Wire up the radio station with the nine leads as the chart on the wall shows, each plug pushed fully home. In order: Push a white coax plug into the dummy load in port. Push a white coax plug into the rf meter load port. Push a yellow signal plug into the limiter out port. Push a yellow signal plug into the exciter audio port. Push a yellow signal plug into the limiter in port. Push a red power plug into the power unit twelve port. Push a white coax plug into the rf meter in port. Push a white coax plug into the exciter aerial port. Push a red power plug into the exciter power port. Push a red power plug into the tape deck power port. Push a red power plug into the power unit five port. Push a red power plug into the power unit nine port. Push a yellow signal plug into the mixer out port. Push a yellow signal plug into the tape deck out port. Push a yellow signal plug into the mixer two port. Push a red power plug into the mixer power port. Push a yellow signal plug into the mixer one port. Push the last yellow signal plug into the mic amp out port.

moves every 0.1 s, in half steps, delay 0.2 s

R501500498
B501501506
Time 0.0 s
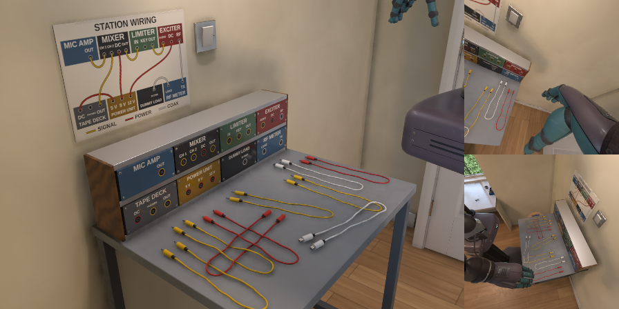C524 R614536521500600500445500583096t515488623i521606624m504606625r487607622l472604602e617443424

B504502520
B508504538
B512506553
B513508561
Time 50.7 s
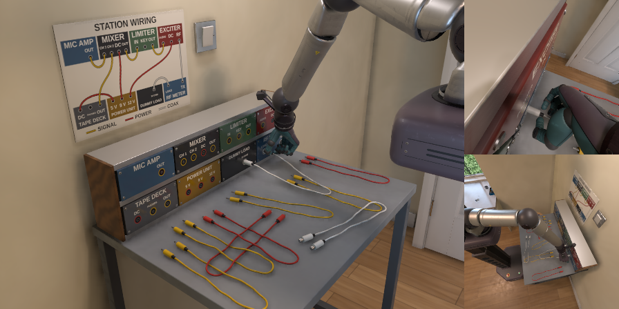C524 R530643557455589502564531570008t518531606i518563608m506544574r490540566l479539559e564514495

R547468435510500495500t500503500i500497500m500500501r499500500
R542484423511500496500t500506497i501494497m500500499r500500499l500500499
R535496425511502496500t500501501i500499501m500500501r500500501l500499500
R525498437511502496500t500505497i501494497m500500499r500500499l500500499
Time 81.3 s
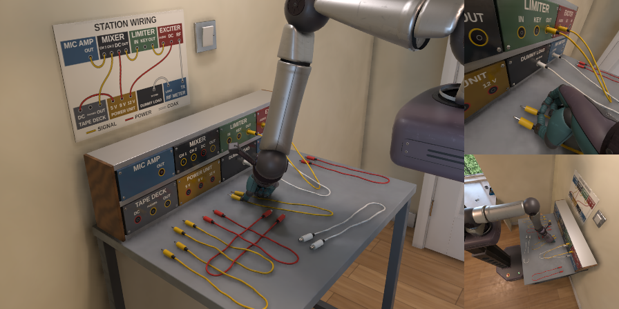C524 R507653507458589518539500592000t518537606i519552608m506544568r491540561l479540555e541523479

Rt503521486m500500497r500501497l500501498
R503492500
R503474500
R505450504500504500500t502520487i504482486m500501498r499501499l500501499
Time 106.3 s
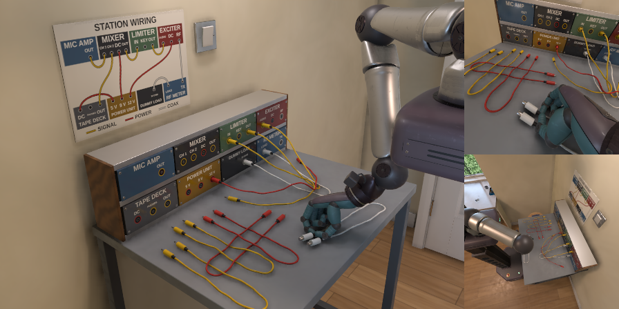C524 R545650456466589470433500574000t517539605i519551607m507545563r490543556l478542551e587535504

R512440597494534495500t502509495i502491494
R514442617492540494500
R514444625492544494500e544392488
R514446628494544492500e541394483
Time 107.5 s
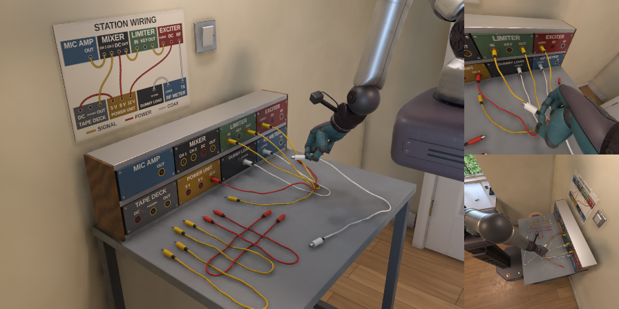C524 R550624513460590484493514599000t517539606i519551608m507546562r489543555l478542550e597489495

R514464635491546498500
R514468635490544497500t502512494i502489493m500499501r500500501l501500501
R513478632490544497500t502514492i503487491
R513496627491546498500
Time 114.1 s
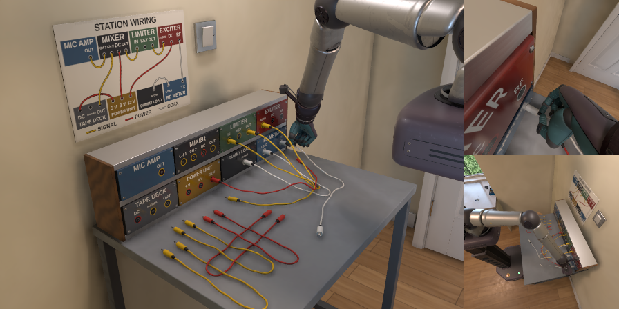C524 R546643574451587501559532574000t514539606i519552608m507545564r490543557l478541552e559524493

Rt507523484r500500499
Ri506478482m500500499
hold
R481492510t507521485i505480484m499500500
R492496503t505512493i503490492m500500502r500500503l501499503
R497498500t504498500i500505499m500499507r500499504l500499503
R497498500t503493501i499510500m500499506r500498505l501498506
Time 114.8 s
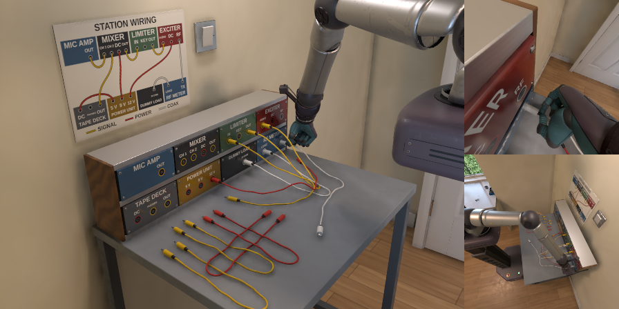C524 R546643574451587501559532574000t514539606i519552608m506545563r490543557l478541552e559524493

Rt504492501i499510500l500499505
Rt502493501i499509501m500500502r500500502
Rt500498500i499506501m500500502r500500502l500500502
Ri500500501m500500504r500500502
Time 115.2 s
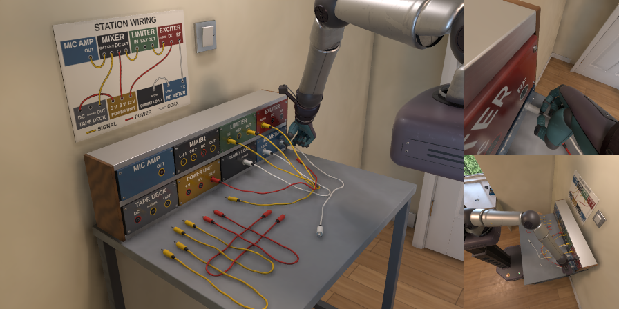C524 R545643575451587502558531575007t518532606i518563607m506543570r490541562l478539558e559523493

R511488496i500498500m500500504r500500502
R521468494i500497500r500500502
R533448486500496500500
R537432469503486500500
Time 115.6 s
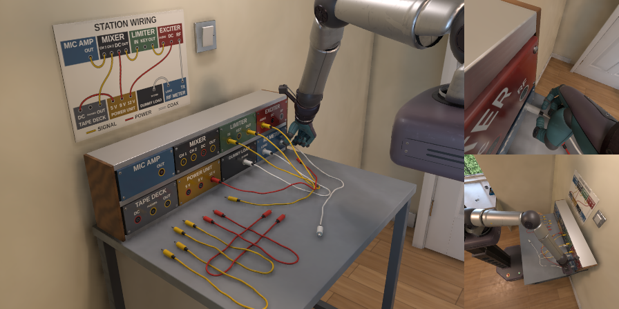C524 R547642574451587501558531575007t518532606i518563608m506543574r490541565l479539559e560522494

R532426451504474498500r500499501
R521420439507462498500
R508418436507456498500
R502416433508452499500
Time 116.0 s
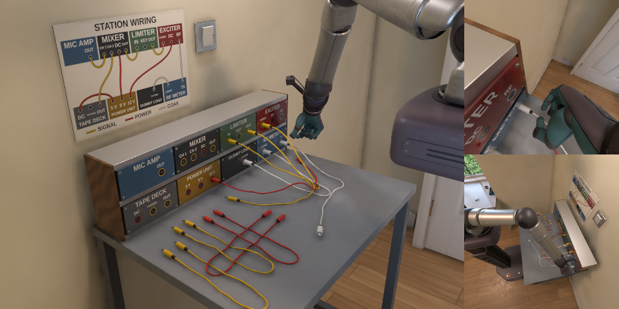C524 R552633569452588499552530580006t518532606i518562608m506543574r490540566l479539559e572505496

R499424431508450499500
R500436426508448499500
R499456421507448501500
R500476413506450502500
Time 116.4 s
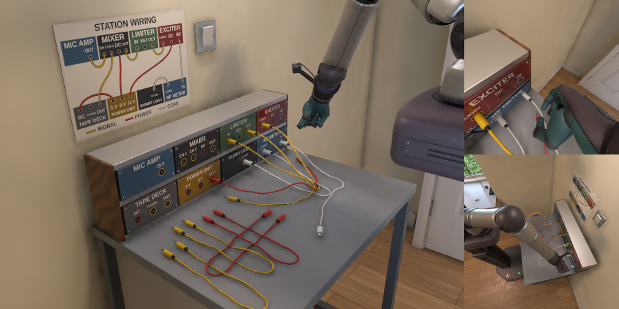C524 R552620558454588490529525592006t517532606i518562608m506543574r490540566l479539559e591491495

R500494408507450504500
R499508402507450504500
R498516398507450504500
R499520397507450504500
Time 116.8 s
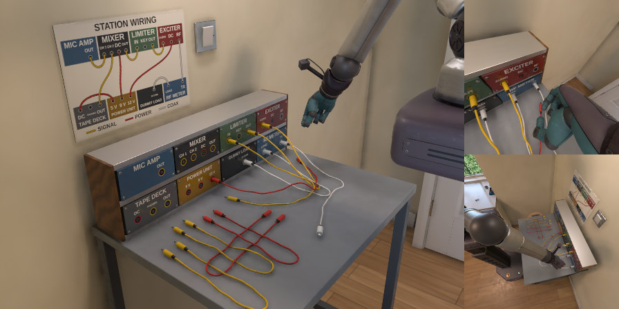C524 R553616544458589481501521598006t517532606i518562608m506543574r490540566l479539559e609490495

R499522397507450504500
R499524397507452504500
R499526397507452504500
R498530398506452505500
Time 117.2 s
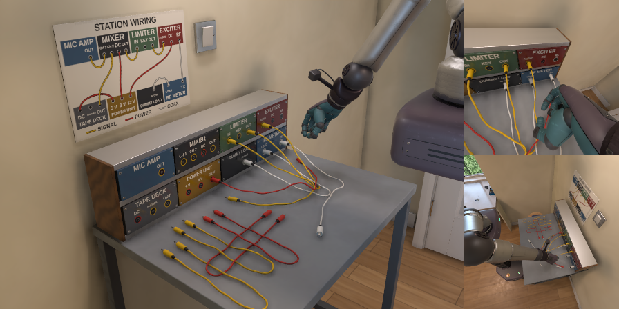C524 R553620525464589473470516594006t517532606i518562608m506543574r490540566l479539559e624495495

R499534399505450507500
R499538402503450508500
R499542402503450508500
R499544402503450508500
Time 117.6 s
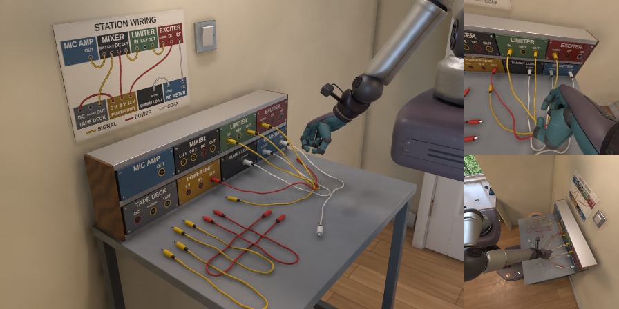C524 R552626508470589467445512583006t517532606i518562608m506543574r490540566l479539559e635505495

R499544402503450508500
R499544402503452508500
R498544404503452508500
R498546404503452508500
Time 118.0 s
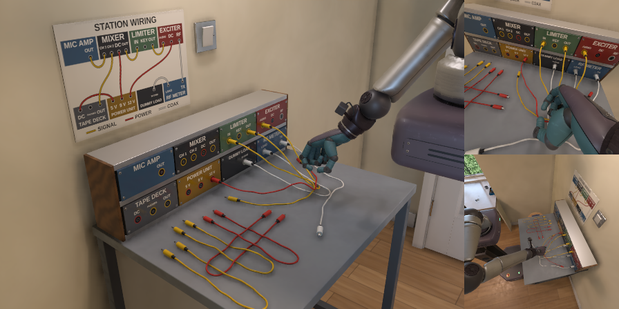C524 R553633492476589461424508564006t517532606i518562608m506543574r490540566l479539559e645520494

R497544405505452507500
R497544408505452507500
R498536419503458505500
R499528436502468504500
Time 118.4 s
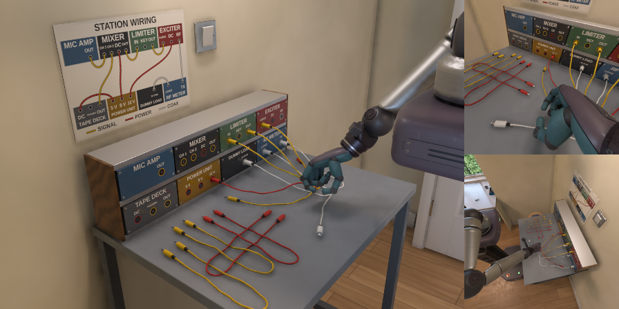C524 R553640479483589458410503544006t517532606i518562608m506543574r490540566l479539559e649533492

R499518457502480504500
R499510476
hold
R501500496500498500500
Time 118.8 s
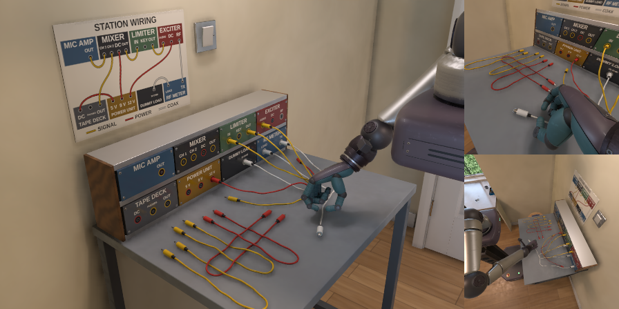C524 R552644469488589457404500528006t517532606i518562608m506543574r490540566l479539559e650540491

hold
hold
R493510489
R488522480
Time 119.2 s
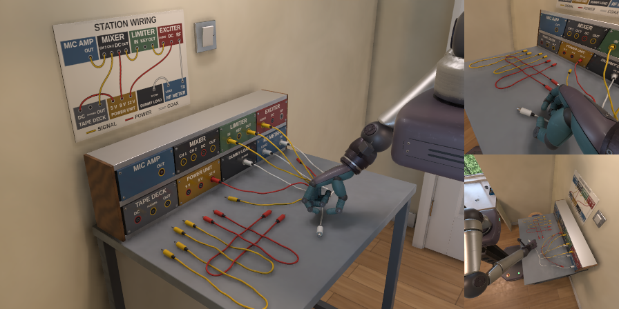C524 R553645468488589456404500527006t517532606i518562608m506543574r490540566l479539559e650540491

R487532476500498500500
R491536479
R495532488
R499526492
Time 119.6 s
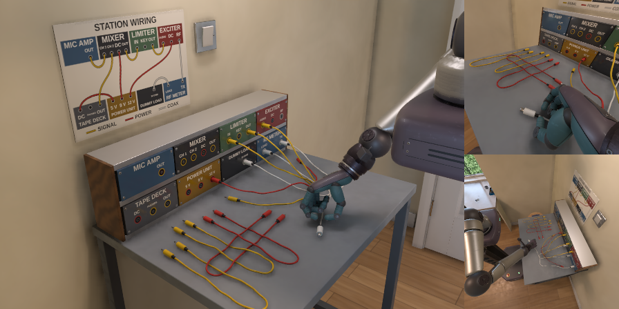C524 R551649465488589456403500526006t517532606i518562608m506543574r490540566l479539559e647544492

R501518496
hold
hold
R501502498t500505500i501495500
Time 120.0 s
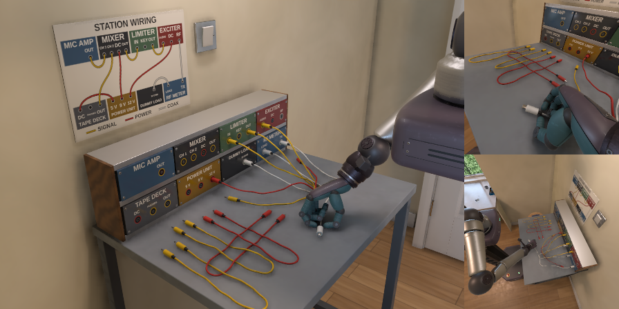C524 R551652464488589456403500526006t518532606i518562608m506543574r490540566l479539559e647547492

hold
hold
Ri500495500
hold
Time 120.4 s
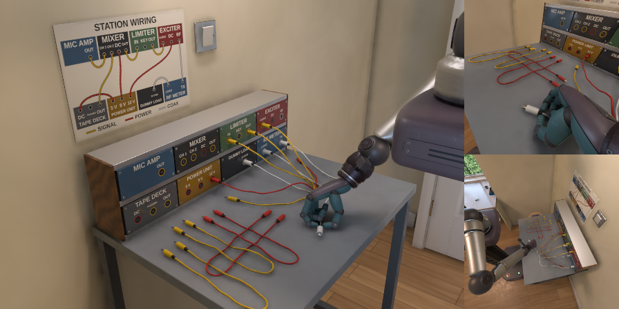C524 R551652464488589456403500526000t518536606i519557607m506543574r490540566l479539559e647547492

Rt499499500i500498500
Rt500505497i501495497m500500498r500501499l500500499
Rt502513492i503488492m500500497r500500497l501500498
Rt502520488i504481487m500500497l501500497
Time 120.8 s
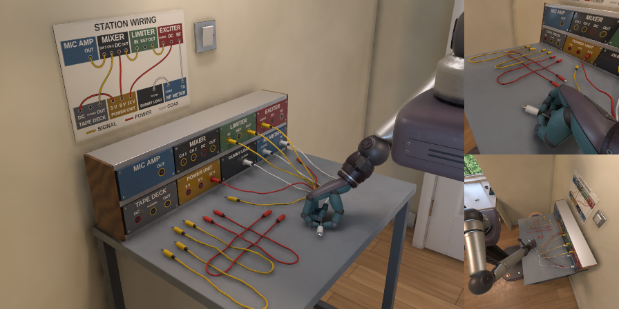C524 R551652464488589456403500526000t518536606i519555607m506543574r490540566l479539559e647547492

Rt502515492i503485491m500500497r500500497
Rt501510495i502490494m500500497r500500497l501501497
Rt501507497i501492496m500500497r500500497
Rm500500497r500500497l500500498
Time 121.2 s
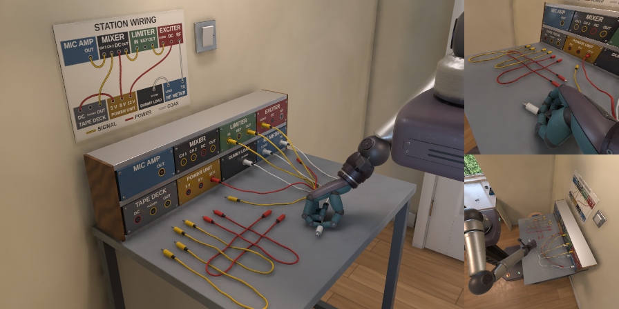C524 R551653464488589456403500526000t518538605i519553607m507543569r491540562l479540555e647547492

Rm500500497r500500497l500500498
Rt501511495i502490494m500500497l500500498
R500488500t502514493i503487492m500500497r499501498l500501498
R499468502t502516491i503485490r499501498
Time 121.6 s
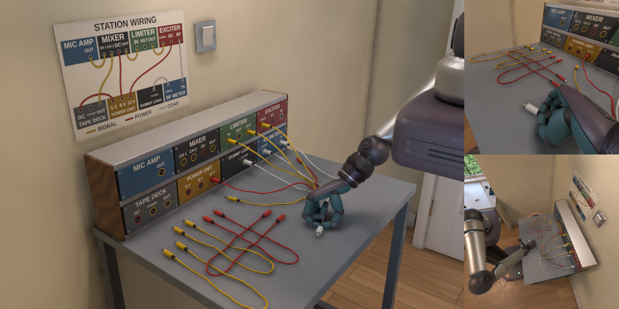C524 R551653464488589456403500526000t518538605i519553607m507544566r491540559l479540553e647547492

R501452511500506500500t502515491i503485490m500501498l500501499
R501448527500518500500t502511494i503489493m500501498r500501498l500501499
R504452545501530498500t502509496i502491495
R505458562501540498500m500501499r500501499l500501499
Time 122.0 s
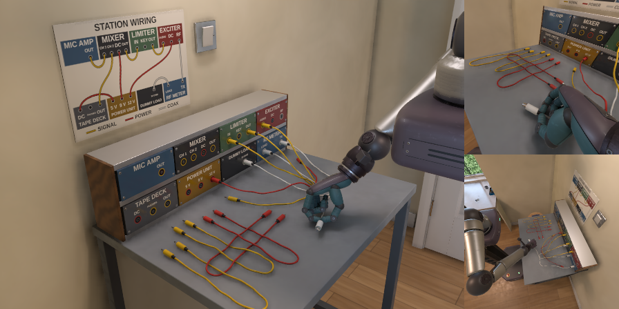C524 R551647466487589457404500529000t517539605i519553607m507544563r490541557l479541551e647541493

R506460570501546498500r500502499
R506462576503548500500
R506462576504548498500
R506462576504548498500
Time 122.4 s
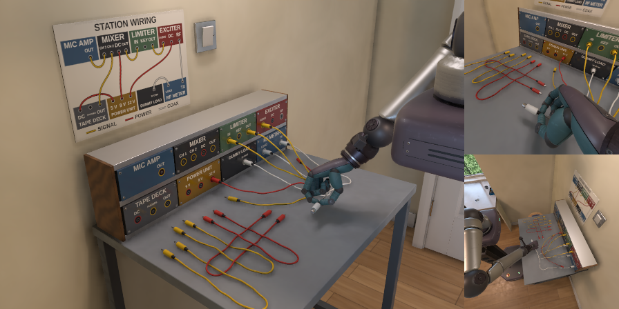C524 R551640477478590461414501551000t518538606i519553608m507545562r490543555l478542550e647530494

R505462575503548497500
R505462575501548498500
R503464576501548498500
R505464575503548497500
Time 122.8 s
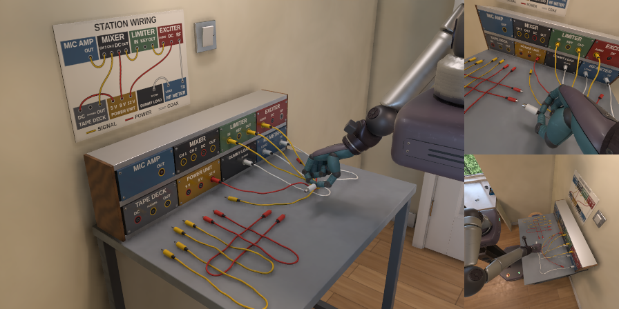C524 R552634490470590470431501572000t518538606i519553608m507545562r490543555l478542550e643520495

R503462574504548498500
R503462574504548498500
R505464575504548498500
R503466576503548497500
